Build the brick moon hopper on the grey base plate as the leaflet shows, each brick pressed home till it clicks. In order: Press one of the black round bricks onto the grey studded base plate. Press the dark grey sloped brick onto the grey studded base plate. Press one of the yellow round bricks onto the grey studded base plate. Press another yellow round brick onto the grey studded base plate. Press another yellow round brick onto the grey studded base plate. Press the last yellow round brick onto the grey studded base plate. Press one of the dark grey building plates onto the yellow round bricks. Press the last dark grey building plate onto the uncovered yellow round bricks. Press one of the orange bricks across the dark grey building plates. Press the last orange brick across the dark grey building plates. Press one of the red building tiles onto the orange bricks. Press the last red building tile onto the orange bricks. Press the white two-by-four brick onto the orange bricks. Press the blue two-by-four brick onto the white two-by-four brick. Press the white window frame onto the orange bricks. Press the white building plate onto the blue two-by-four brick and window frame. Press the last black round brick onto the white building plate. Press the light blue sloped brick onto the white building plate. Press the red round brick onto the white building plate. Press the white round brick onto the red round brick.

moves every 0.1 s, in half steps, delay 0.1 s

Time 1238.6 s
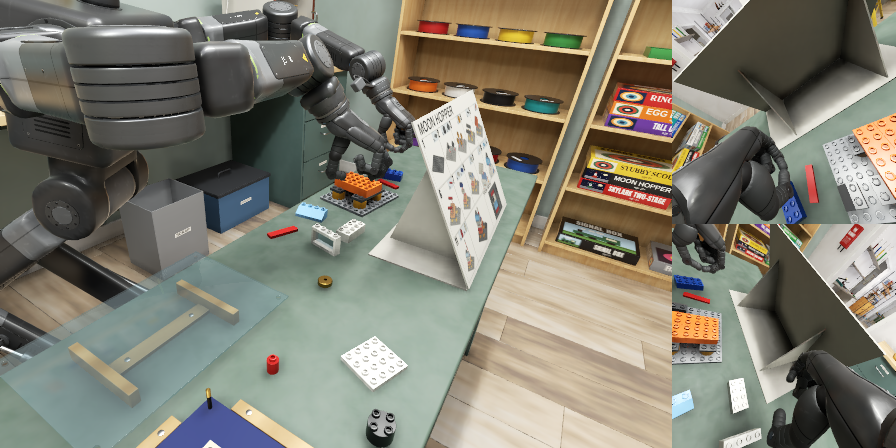C529 R515570413501600499598499518024t517519606i516574608m506543574r490540566l478539559e458520333 L544582494500600500411500545000t517459607i519448609m506456574r490460566l479461560e459514549

L495558497m500500497r500500497l500500497
L495550497500502500500m500500497
L495532497t500498499m500500497r500500497l500499498e510520492
L496514497r500499498
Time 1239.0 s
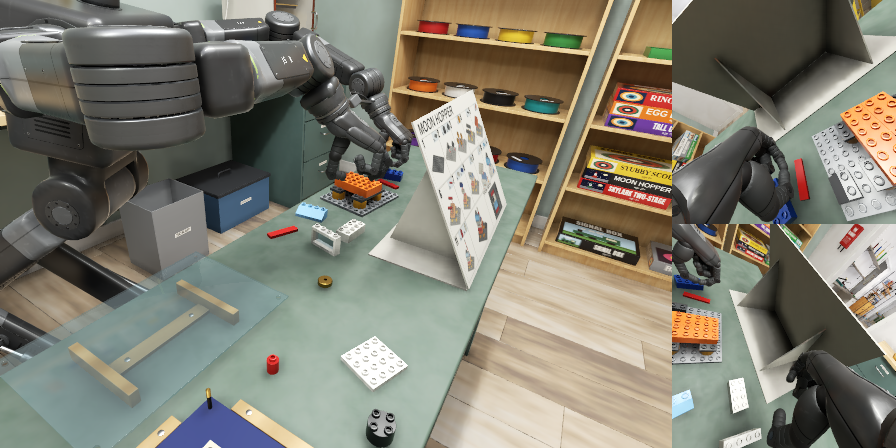C529 R515570413501600499598500518024t517519606i516574608m506543574r490540566l478539559e458520333 L544592494500600500413500550000t518460606i520449608m506456571r491460563l479461557e460520549

Lm500500498l500499499
Li500502499r499499499l500500499
L495500497
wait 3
Lt500498499i500501499
hold
hold
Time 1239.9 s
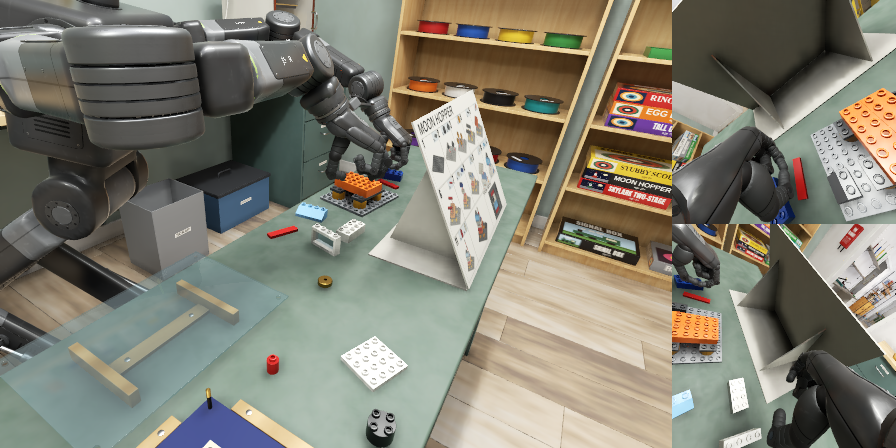C529 R515570413501600499598500518024t517519606i516574608m506543574r490540566l478539559e458520333 L544593494500600500413500550000t517460606i519449608m506456568r490459561l478460555e461520549

L496514497
L498528498
L498540498
L496542497
L495538497
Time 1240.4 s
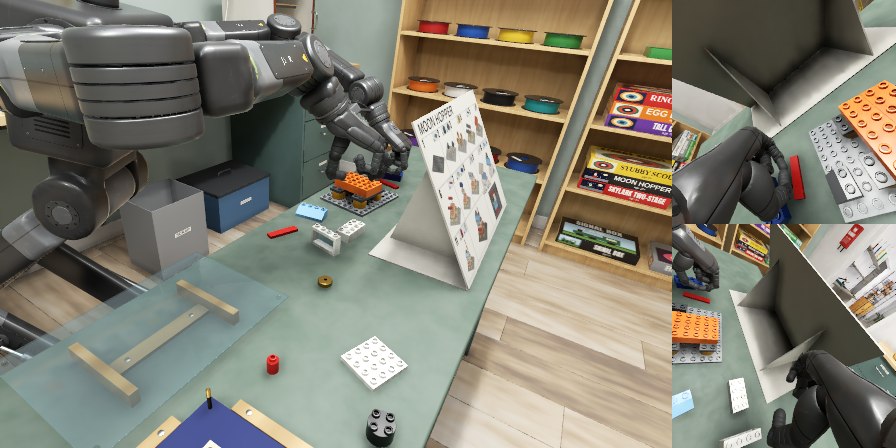C529 R515570413501600499598500518024t517519606i516574608m506543574r490540566l478539559e458520333 L544598494500600500413500550000t517460606i519449608m506456568r490459561l478460555e461522548

L495530497i501501499
L495522497
L495518497t500499499
L499512494
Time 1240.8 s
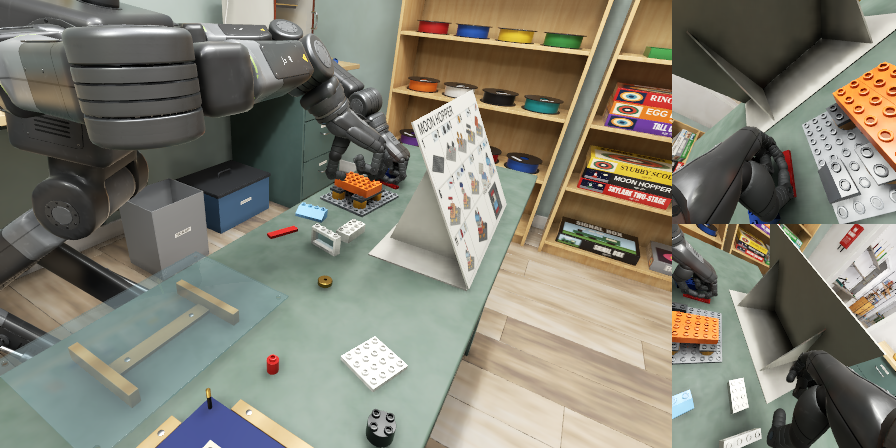C529 R515570413501600499598500518024t517519606i516574608m506543574r490540566l478539559e458520333 L544604494500600500413500550000t517460606i520449607m506456568r490459561l478460555e462525547

L508510489t501497498i500503499m500500499r500500499
L522510484m500500498r500499498l500499498
L533510480m500500497e529522459
L528510481r500499498
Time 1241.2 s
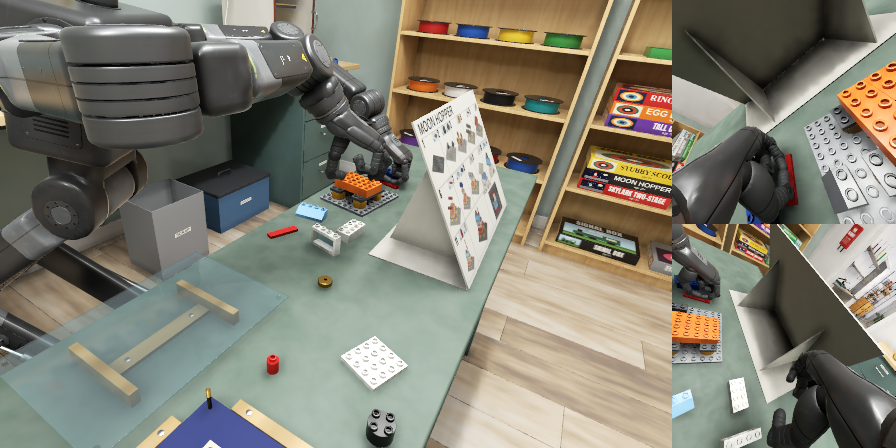C529 R515570413501600499598499518024t517519606i516574608m506543574r490540566l478539559e458520333 L547604493501600499413501550000t517461605i520450606m506456567r490459560l478460554e464527545

L517510485t501495499i500502500l501500499
L506508491
L499506496r500500499
L495496497i500503499m500499499
